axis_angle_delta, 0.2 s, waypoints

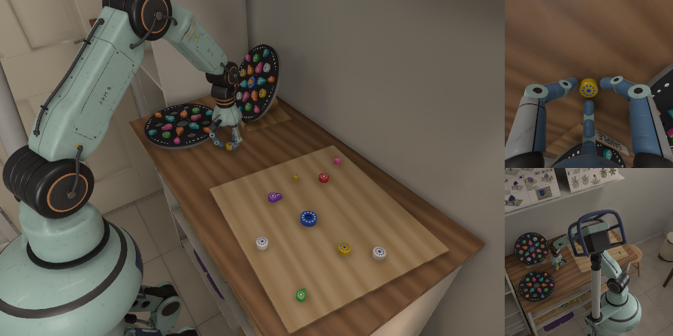R 463 219 23, 0 0 -100, -9 100 0, 40, tips 0 -28 146, 25 14 146, -24 14 146. Base. Camera 66 -633 721, 37 66 -66, 85 -52 -5

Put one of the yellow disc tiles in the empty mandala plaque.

position: 0.0 0.0 -0.5; rotation: -0.05 -0.62 0.78 0.7; gripper: 2.7; thumb: 0.0 0.8 0.0; index: -0.6 -0.3 0.0; middle: 0.6 -0.3 0.0
base: 0.0 0.0 0.0
